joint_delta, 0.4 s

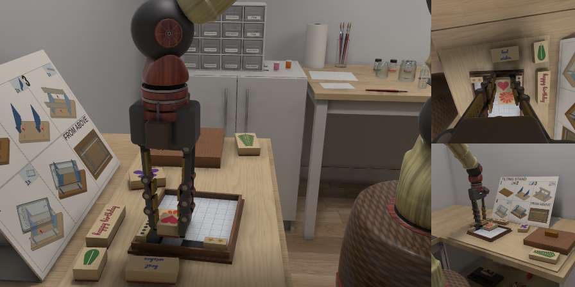R joints -23 10 16 102 0 51 -64, 517 210 872, 0 0 -100, 100 -5 0, 34. Torso joints 47. Camera 388 786 1216, 9 -93 -36, -99 -11 1

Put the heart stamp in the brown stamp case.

R500505508503500484495492
